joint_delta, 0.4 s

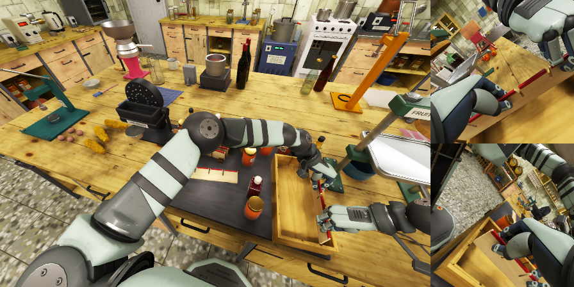R joints 136 80 46 124 51 -39 -127, 341 -233 140, 0 16 -99, -4 99 16, 0, tips 13 31 104, 21 43 106, 5 44 104, -8 34 50. L joints 106 -13 58 61 11 -34 -59, 468 -230 138, -22 -15 -96, -17 98 -11, 0, tips 12 -32 104, 20 -43 106, 5 -45 106, -9 -37 47. Torso joints 720. Base. Head 18 48. Camera 129 21 631, 63 21 -74, 31 -95 0

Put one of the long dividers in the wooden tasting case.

R492506489472497462445500t501512496i498492497m500496498r500501497 L516486495504525517523501t502487495i499503499m500505498r500500500 B500500500
